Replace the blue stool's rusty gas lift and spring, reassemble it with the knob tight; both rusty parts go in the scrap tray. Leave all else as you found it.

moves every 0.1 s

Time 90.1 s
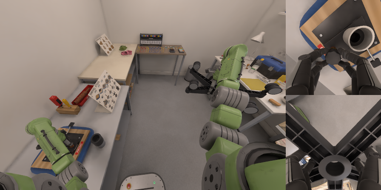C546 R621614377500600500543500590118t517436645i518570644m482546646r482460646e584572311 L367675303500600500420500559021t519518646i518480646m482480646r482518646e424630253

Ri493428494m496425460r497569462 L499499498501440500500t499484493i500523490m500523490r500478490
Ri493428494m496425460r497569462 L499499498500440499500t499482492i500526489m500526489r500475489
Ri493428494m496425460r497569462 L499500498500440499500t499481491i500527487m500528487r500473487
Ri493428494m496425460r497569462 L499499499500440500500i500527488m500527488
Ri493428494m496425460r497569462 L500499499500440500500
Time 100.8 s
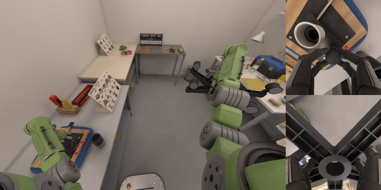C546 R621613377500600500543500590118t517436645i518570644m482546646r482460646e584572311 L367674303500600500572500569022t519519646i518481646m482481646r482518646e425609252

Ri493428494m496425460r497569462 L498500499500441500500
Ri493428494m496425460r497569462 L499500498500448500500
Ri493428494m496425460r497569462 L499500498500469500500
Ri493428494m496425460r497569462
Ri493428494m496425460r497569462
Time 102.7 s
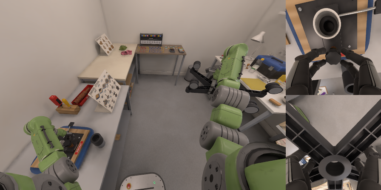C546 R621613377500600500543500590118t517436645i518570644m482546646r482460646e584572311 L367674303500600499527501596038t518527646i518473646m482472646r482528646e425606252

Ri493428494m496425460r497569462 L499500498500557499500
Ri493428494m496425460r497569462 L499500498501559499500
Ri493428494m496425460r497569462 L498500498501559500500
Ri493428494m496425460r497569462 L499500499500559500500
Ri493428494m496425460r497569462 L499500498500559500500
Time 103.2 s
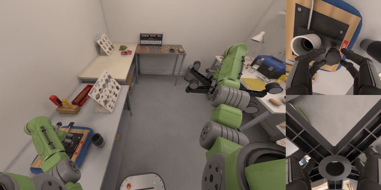C546 R621613377500600500543500590118t517436645i518570644m482546646r482460646e584572311 L367674303500600499599500513038t518527646i518473646m482472646r482527646e425610252

Ri493428494m496425460r497569462 L499500498500559500500
Ri493428494m496425460r497569462 L499501498500559500500
Ri493428494m496425460r497569462 L499500499500559499500
Ri493428494m496425460r497569462 L498500499500559499500
Ri493428494m496425460r497569462 L498500498500559500500
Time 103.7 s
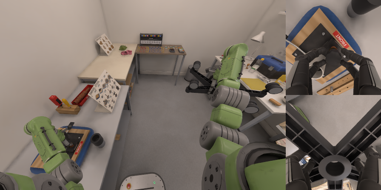C546 R621613377500600500543500590118t517436645i518570644m482546646r482460646e584572311 L367674303500600500559500419038t518527646i518473646m482472646r482527646e425614252

Ri493428494m496425460r497569462 L499500498500559500500
Ri493428494m496425460r497569462 L499500498500559500500
Ri493428494m496425460r497569462 L499500499500559500500
Ri493428494m496425460r497569462 L499500498500558499500
Ri493428494m496425460r497569462 L499500498500558499500
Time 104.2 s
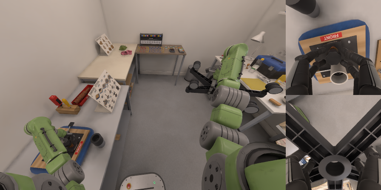C546 R621613377500600500543500590118t517436645i518570644m482546646r482460646e584572311 L367674303500600500467500406038t518527646i518473646m482472646r482527646e425618252

Ri493428494m496425460r497569462 L498500499500559500500
Ri493428494m496425460r497569462 L498500499500559500500
Ri493428494m496425460r497569462 L499500498500559500500
Ri493428494m496425460r497569462 L499500498500559500500
Ri493428494m496425460r497569462 L499500498500559500500
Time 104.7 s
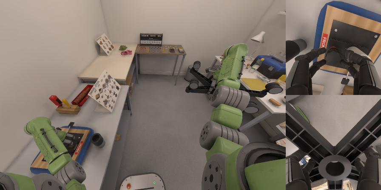C546 R621613377500600500543500590118t517436645i518570644m482546646r482460646e584572311 L367674303500600500400500494038t518527646i518473646m482472646r482527646e425623252

Ri493428494m496425460r497569462 L499500499500558499500
Ri493428494m496425460r497569462 L499500498500558499500
Ri493428494m496425460r497569462 L499500498500559500500
Ri493428494m496425460r497569462 L499500498501559500500
Ri493428494m496425460r497569462 L499500499500559500500
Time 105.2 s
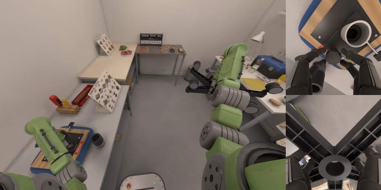C546 R621613377500600500543500590118t517436645i518570644m482546646r482460646e584572311 L367674303500600500447500585038t518527646i518473646m482472646r482527646e424627253

Ri493428494m496425460r497569462 L498500498500552500500
Ri493428494m496425460r497569462 L498500499500530500500
Ri493428494m496425460r497569462 L499500498500510500500
Ri493428494m496425460r497569462
Ri493428494m496425460r497569462
Ri493428494m496425460r497569462 Lt500497500i500503500m500503500r500496500
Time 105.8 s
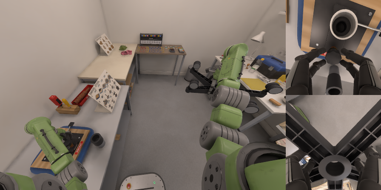C546 R621613377500600500543500590118t517436645i518570644m482546646r482460646e584572311 L367674303500600500482500598038t518527646i518473646m482472646r482527646e424629253

Ri493428494m496425460r497569462 Lt500496500i500504500r500495500
Ri493428494m496425460r497569462 Lm500504500
Ri493428494m496425460r497569462 Lt500496500i500504500m500504500r500495500
Ri493428494m496425460r497569462 Lt500496500i500504500r500495500
Ri493428494m496425460r497569462 Lm500503500
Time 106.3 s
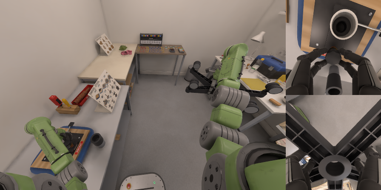C546 R621613377500600500543500590118t517436645i518570644m482546646r482460646e584572311 L367674303500600500482500598027t518521646i518478646m482477646r482521647e424629253

Ri493428494m496425460r497569462 Lt500502500i500499500m500503501r500501500
Ri493428494m496425460r497569462 Lt500502500m500504501r500501500
Ri493428494m496425460r497569462 Lt500495499i500507499m500505499r500492498
Ri493428494m496425460r497569462 Lt500488497i500515495m500513495r500483494
Ri493428494m496425460r497569462 L498500499501493499500t500490497i500514496m500512495r500485495
Ri493428494m496425460r497569462 L498500498501472499500t500490496i500515494m500513494r500484494
Ri493428494m496425460r497569462 L499500498500451500500t500490496m500514494
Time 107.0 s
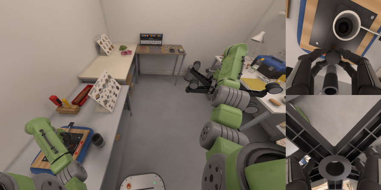C546 R621613377500600500543500590118t517436645i518570644m482546646r482460646e584572311 L367674303500600500466500594023t519519646i518480646m482480646r482518646e424628253

Ri493428494m496425460r497569462 L499500498500442500500i500516495r500484494
Ri493428494m496425460r497569462 L499499498500441500500t500488496i500518494m500516494r500481493
Ri493428494m496425460r497569462 L499499498500441500500t499487495i500520492m500518493r500479491
Ri493428494m496425460r497569462 L499499498500441500500t499486494i500521491m500519492r500477490
Ri493428494m496425460r497569462 L499499498500441500500
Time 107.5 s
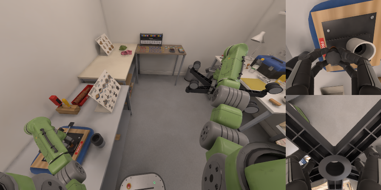C546 R621613377500600500543500590118t517436645i518570644m482546646r482460646e584572311 L368674303500600500401500515022t519519646i518481646m482481645r482518646e425623252

Ri493428494m496425460r497569462 L499499498501441500500
Ri493428494m496425460r497569462 L499499498501441500500t499486495r500478491
Ri493428494m496425460r497569462 L499499498500441500500
Ri493428494m496425460r497569462 L499499499500441499500
Ri493428494m496425460r497569462 L499499499501441500500
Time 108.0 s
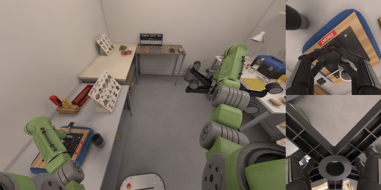C546 R621613377500600500543500590118t517436645i518570644m482546646r482460646e584572311 L367674303500600500431499428022t519519646i518481646m482481645r482518646e425618252

Ri493428494m496425460r497569462 L499499498501441500500e500495501
Ri493428494m496425460r497569462 L499499499500441500500
Ri493428494m496425460r497569462 L499499499500441500500
Ri493428494m496425460r497569462 L499499499501441500500
Ri493428494m496425460r497569462 L499499499501441500500e500496501
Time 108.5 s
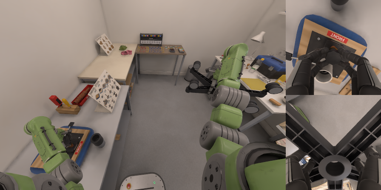C546 R621613377500600500543500590118t517436645i518570644m482546646r482460646e584572311 L367673303500600500541500409022t519519646i518481645m482481645r482518646e425614252

Ri493428494m496425460r497569462 L499499499500441500500
Ri493428494m496425460r497569462 L499499499500440500500
Ri493428494m496425460r497569462 L499499499501441500500
Ri493428494m496425460r497569462 L499499499501441500500
Ri493428494m496425460r497569462 L499499499500441500500
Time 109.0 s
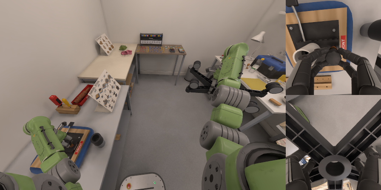C546 R621613377500600500543500590118t517436645i518570644m482546646r482460646e584571311 L367673303500600500600500492022t519519646i518481645m482481645r482518646e425609252

Ri493428494m496425460r497569462 L499499499500440500500m500518493
Ri493428494m496425460r497569462 L499499499500441501500
Ri493428494m496425460r497569462 L499499499500441501500
Ri493428494m496425460r497569462 L499499499500441500500
Ri493428494m496425460r497569462 L498499498500441500500
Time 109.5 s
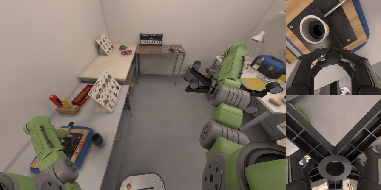C546 R621613377500600500543500590118t517436645i518570644m482546646r482460646e584571311 L367673303500600500554500584022t519518646i518480646m482481645r482518646e425605252

Ri493428494m496425460r497569462 L498499498500448500500
Ri493428494m496425460r497569462 L499499498500469500500
Ri493428494m496425460r497569462
Ri493428494m496425460r497569462
Ri493428494m496425460r497569462 L499500498500500500500
Ri493428494m496425460r497569462
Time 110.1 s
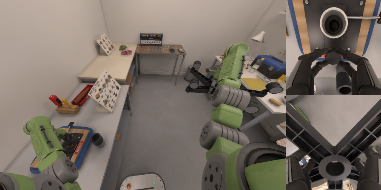C546 R621613377500600500543500590118t517436645i518570644m482546646r482460646e584571311 L368673303500600500508500600022t519518646i518481646m482481645r482518646e425605252

Ri493428494m496425460r497569462 Lt500491496i500514495m500512496r500485494
Ri493428494m496425460r497569462 Lt500498499i500504499m500503499r500496499
Ri493428494m496425460r497569462 Lt500501500i500499500m500499500r500501500
Ri493428494m496425460r497569462 Lt500501500i500499500m500499500r500501500
Ri493428494m496425460r497569462 Lt500502500i500498500m500498500r500502500
Ri493428494m496425460r497569462 Lt500502500i500498500m500498500r500502500
Ri493428494m496425460r497569462 Lt499505500i500495500m500495500r500506500
Ri493428494m496425460r497569462 Lt499506500i500495500m500494500r500507500
Ri493428494m496425460r497569462 Li500497501m500496501
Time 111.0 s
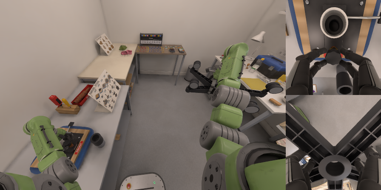C546 R621613377500600500543500590118t517436645i518570644m482546646r482460646e584571311 L367673303500600499508501600035t518525646i518474646m482475646r482525646e425605252

Ri493428494m496425460r497569462 Lt500502501r500502500
Ri493428494m496425460r497569462 L499499499501507500500
Ri493428494m496425460r497569462 L499499499500528500500
Ri493428494m496425460r497569462 L499500498500549500500
Ri493428494m496425460r497569462 L498500498500558499500
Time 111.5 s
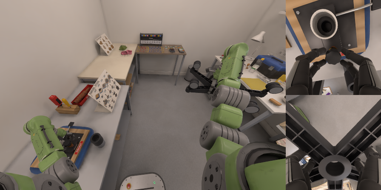C546 R621613377500600500543500590118t517436645i518570644m482546646r482460646e584571311 L367673303500600500544501590038t518527647i518473647m482473647r482527646e425607252

Ri493428494m496425460r497569462 L498501498500559499500
Ri493428494m496425460r497569462 L498500499500559500500
Ri493428494m496425460r497569462 L499500498500559500500
Ri493428494m496425460r497569462 L499500498500559499500
Ri493428494m496425460r497569462 L499500498500559499500
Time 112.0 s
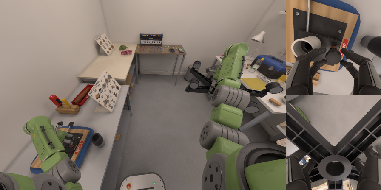C546 R621613377500600500543500590118t517436645i518570644m482546646r482460646e584571311 L367673303500600499600500504038t518527647i518473647m482473647r482527646e425611252

Ri493428494m496425460r497569462 L499500498501559500500
Ri493428494m496425460r497569462 L499500499501559500500
Ri493428494m496425460r497569462 L499500498500559500500
Ri493428494m496425460r497569462 L499500498500559500500
Ri493428494m496425460r497569462 L499500498500559499500
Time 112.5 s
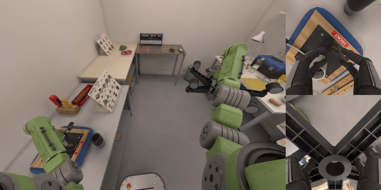C546 R621613377500600500543500590118t517436645i518570644m482546646r482460646e584571311 L367673303499600500560500420038t518527647i518473647m482473647r482527646e426615251

Ri493428494m496425460r497569462 L498500499500559499500
Ri493428494m496425460r497569462 L498500499500559500500
Ri493428494m496425460r497569462 L499500498500559500500
Ri493428494m496425460r497569462 L499500498500559500500
Ri493428494m496425460r497569462 L499500498500559500500
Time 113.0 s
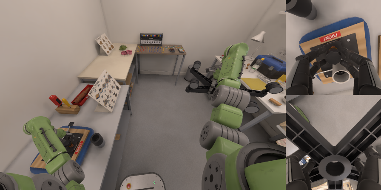C546 R621613377500600500543500590118t517436645i518570644m482546646r482460646e584571311 L367673303500600500449500414038t518527647i518473647m482473647r482527646e425619252

Ri493428494m496425460r497569462 L499500499500559500500
Ri493428494m496425460r497569462 L499500498500559500500
Ri493428494m496425460r497569462 L499500499500559500500
Ri493428494m496425460r497569462 L498500498500559500500
Ri493428494m496425460r497569462 L499500498500559500500
